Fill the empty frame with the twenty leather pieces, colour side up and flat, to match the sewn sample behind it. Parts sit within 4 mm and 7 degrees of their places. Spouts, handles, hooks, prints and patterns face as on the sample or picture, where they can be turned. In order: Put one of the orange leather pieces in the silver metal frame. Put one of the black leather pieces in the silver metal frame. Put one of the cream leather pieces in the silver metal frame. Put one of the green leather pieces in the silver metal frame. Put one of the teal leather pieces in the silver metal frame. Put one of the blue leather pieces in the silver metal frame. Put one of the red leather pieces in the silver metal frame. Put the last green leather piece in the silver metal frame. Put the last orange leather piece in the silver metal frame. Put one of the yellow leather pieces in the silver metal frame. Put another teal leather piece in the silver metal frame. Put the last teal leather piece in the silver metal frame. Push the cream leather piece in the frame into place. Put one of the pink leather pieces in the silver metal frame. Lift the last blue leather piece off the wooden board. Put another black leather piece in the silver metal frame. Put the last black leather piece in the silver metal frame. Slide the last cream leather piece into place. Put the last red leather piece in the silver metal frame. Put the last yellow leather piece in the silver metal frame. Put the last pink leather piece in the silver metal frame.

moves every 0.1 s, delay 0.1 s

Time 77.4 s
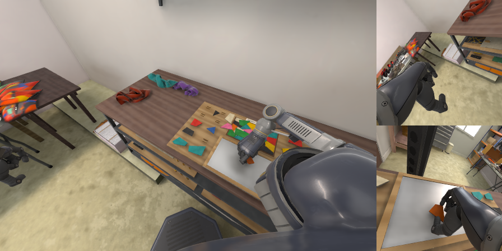C549 R570635315510598483415500447020t516521606i517569608m506543572r490541563l479539558e618574275 L368599289500600500553500415031t515485608i516421609m506457574r490460566l479461559e382552188

R501502499
R502504499
R501504499
R500504499
hold
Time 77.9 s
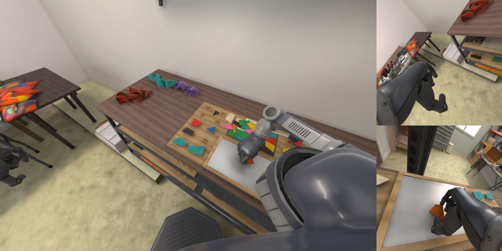C549 R570637315510598483415500447020t516521606i517569608m506543572r490541563l479539558e618575274 L368599289500600500552500415031t515485608i516421609m506457574r490460566l479461559e382552188

R501501499
Ri500499500
Rt500499500i500501500
Rt500497500i500502500
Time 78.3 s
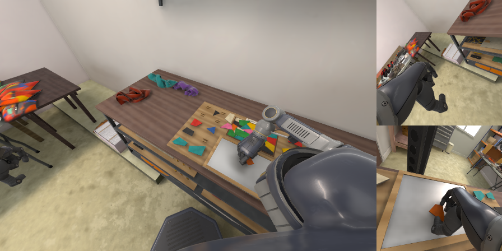C549 R570637315510598483415500447020t516521606i517569608m506543572r490541563l479539558e618575274 L368599289500600500552500415031t515485608i516421609m506457574r490460566l479461559e382552188

Rt498496501i499504500
Rt499497501i499507500m500500501r500500501l500500501
Rt500499500m500500502r500500502
Rl500500501
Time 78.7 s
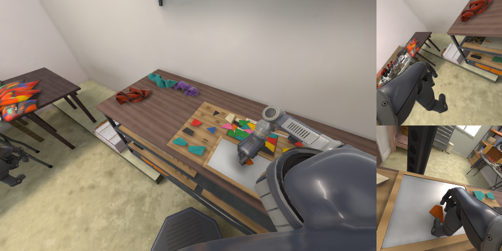C549 R570637315510598483415500447026t515518607i516573608m506543572r490541564l479539558e618575274 L368599289500600500552500415031t515485608i516421609m506457574r490460566l479461559e382552188

R500499499l500500501
R500496499m500500501
R500491501501501500500t501504500i501496500r500499501
R497483510501507500500t501505500i501495500
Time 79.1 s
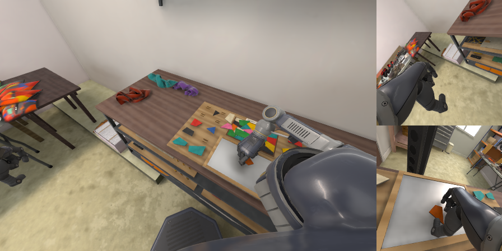C549 R570636315510598483415500447027t516518606i516576608m506543574r490541565l479539559e618575274 L368599289500600500552500415031t515485608i516421609m506457574r490460566l479461559e382552188

R494478521502513500500t500502500i500499500
R490480534502517500500i500500499m500500499r500500499e499492515
R487484545502521501500t500501500i500498500m500500501r500501500e496494523
R485489554502523501500t500499500i500498500m500500499e493498527
